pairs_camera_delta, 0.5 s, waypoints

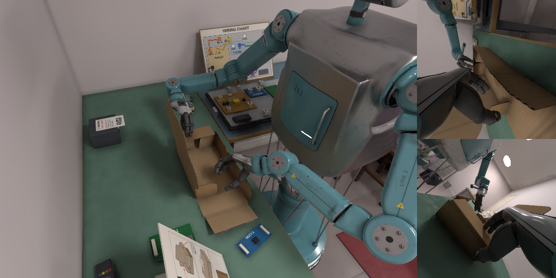R -92 -24 1002, 3 100 9, 40 7 -91, 52, tips 15 13 125, 21 80 125, 4 80 125. L 52 135 827, -67 68 31, 36 66 -66, 56, tips 15 -11 124, 21 -82 126, 4 -82 125. Base. Camera 728, 1 -74 -67

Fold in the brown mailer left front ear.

R: position x=-1 y=+5 z=+7 rotation rx=+1.3 ry=-0.3 rz=+0.4 grip=-15 thumb thumb_x=+0 thumb_y=+0 thumb_z=+0 index index_x=+0 index_y=-17 index_z=-3 middle middle_x=+0 middle_y=+0 middle_z=+0 | L: position x=+45 y=-14 z=-24 rotation rx=+25.3 ry=-3.9 rz=-20.5 grip=+1 thumb thumb_x=+0 thumb_y=-1 thumb_z=+0 index index_x=+0 index_y=+0 index_z=+0 middle middle_x=+0 middle_y=+0 middle_z=+0 | base forward=+0 left=+0 turn_left=+0.0
